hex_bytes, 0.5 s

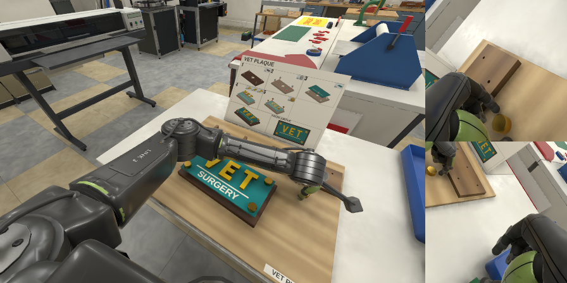R 506 374 89, 0 100 1, -4 -1 100, 20, tips 15 23 125, 15 71 125, 6 44 75, -10 40 66, -21 39 60. L 295 500 279, 0 100 1, -80 0 -61, 22, tips 15 -21 124, 15 -72 126, 6 -44 74, -10 -40 66, -22 -39 60. Base. Camera 529, 0 70 71, 100 0 0

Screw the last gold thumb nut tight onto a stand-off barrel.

800800800800800800CA48008008008008008008008008008008008008008008007F7804808800800800D5C8027CE80080084C801800800800800800800800800800800800800
